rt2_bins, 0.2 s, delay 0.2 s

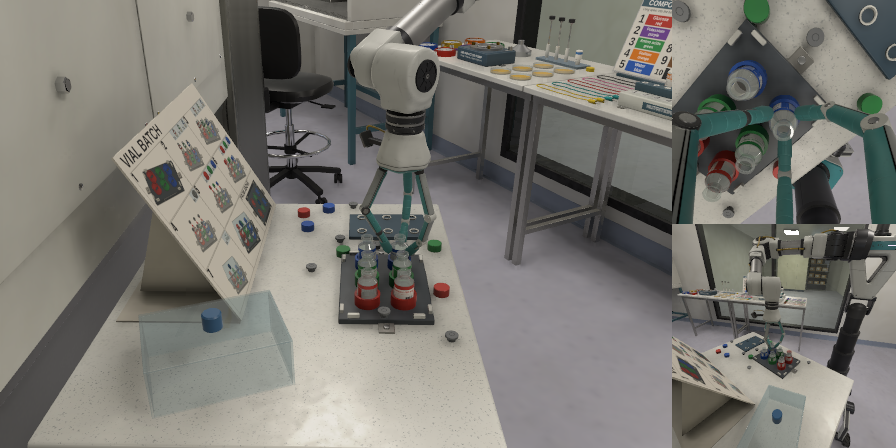R 339 -420 51, 0 0 -100, -100 8 0, 25, tips 0 -19 199, 16 9 199, -16 10 199. Base. Camera 709 395 536, -27 -85 -45, -95 31 -1

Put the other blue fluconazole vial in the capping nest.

0 128 128 127 128 128 128 218 128 122 129 136 132 130 121 132 130 128 128 128
